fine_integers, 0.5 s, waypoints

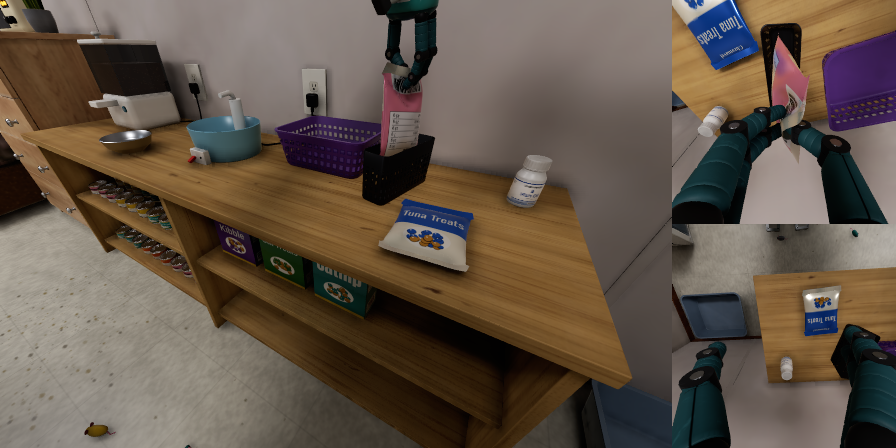R 529 -48 331, 0 0 -100, 0 100 0, 126, tips 0 -75 146, 12 74 147, -12 74 147. L 710 208 233, 20 -7 -98, 34 94 0, 0, tips 0 6 146, 12 -6 149, -12 -4 148. Camera 168 45 276, 71 42 -56, 51 -86 0
52897,-4813,33107,6,31402,16,12610,0,-7488,14559,1152,7362,14675,-1151,7362,14675,70978,20785,23310,5065,28891,-481,0,0,559,14624,1152,-601,14880,-1151,-444,14799

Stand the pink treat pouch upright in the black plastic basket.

52893,-4790,33113,6,31401,8,12610,0,-7487,14559,1151,7360,14675,-1152,7360,14675,71237,22107,17065,4923,28965,-2071,0,0,-680,14104,1152,671,14323,-1152,614,14309
